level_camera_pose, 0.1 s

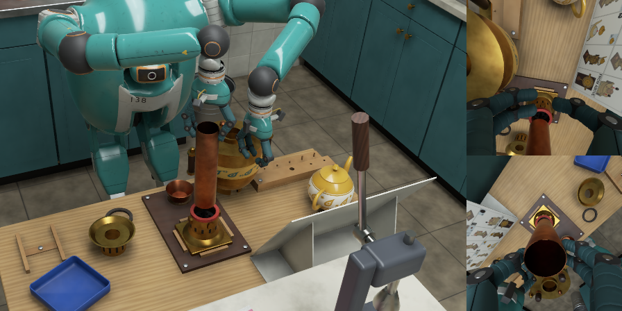R -1 808 1156, 0 100 0, -95 0 31, 46, tips 0 -31 145, 12 32 147, -12 31 146. L 122 942 1232, 0 100 -1, 55 -1 -83, 18, tips 0 19 129, 12 -17 131, -12 -17 131. Base. Camera 1163, 4 60 80, 100 -7 0
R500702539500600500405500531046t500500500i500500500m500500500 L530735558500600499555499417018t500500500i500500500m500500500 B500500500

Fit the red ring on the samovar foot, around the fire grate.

R500703540501600500405501531031t500528490i500475493m500477493 L532734559500600500553500415018t500499500
